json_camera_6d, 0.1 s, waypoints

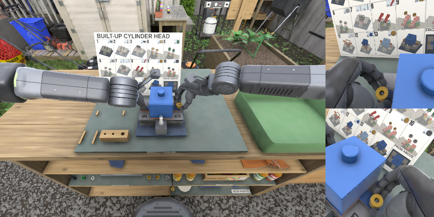R 73 -15 557, -31 72 62, -31 -69 65, 25, tips 15 27 124, 24 67 125, 6 66 125, -10 41 58, -22 40 53. L -84 -15 555, 30 50 81, 53 62 -58, 25, tips 16 -27 124, 24 -67 125, 6 -66 125, -10 -41 60, -22 -40 55. Base. Head 0 45. Camera 495, 0 -68 -73
{"right": {"position": [0.073, -0.015, 0.557], "rotation": [-0.900, -0.013, -0.435, -0.306, -0.692, 0.654], "gripper": 0.025, "thumb": [0.015, 0.027, 0.124], "index": [0.024, 0.067, 0.125], "middle": [0.006, 0.066, 0.125], "ring": [-0.010, 0.041, 0.058], "little": [-0.022, 0.040, 0.053]}, "left": {"position": [-0.084, -0.015, 0.555], "rotation": [0.796, -0.600, 0.079, 0.526, 0.622, -0.579], "gripper": 0.025, "thumb": [0.016, -0.027, 0.124], "index": [0.024, -0.067, 0.125], "middle": [0.006, -0.066, 0.125], "ring": [-0.010, -0.041, 0.060], "little": [-0.022, -0.040, 0.055]}, "base": [0.000, 0.000, 0.000], "head": [0.001, 0.787]}

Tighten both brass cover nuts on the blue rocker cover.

{"right": {"position": [0.072, -0.016, 0.557], "rotation": [-0.792, 0.144, -0.593, -0.542, -0.614, 0.574], "gripper": 0.026, "thumb": [0.015, 0.026, 0.125], "index": [0.024, 0.068, 0.125], "middle": [0.006, 0.067, 0.125], "ring": [-0.010, 0.041, 0.063], "little": [-0.022, 0.040, 0.056]}, "left": {"position": [-0.084, -0.015, 0.555], "rotation": [0.642, -0.737, 0.213, 0.728, 0.498, -0.470], "gripper": 0.026, "thumb": [0.015, -0.027, 0.124], "index": [0.024, -0.067, 0.125], "middle": [0.006, -0.067, 0.125], "ring": [-0.010, -0.041, 0.063], "little": [-0.022, -0.041, 0.056]}, "base": [0.000, 0.000, 0.000], "head": [0.010, 0.787]}
